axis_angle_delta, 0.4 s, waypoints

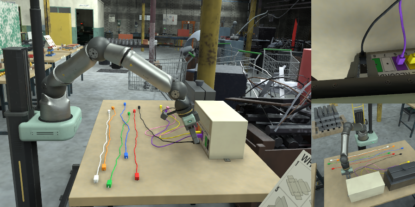R 684 -322 80, 39 0 -92, 2 100 0, 14. Base. Camera 408 -1395 533, 9 96 -27, 100 -9 3

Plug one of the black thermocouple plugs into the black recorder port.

position: 0.8 0.1 -1.3; rotation: -0.15 -0.42 0.89 1.1; gripper: 0.0
base: 0.0 0.0 0.0
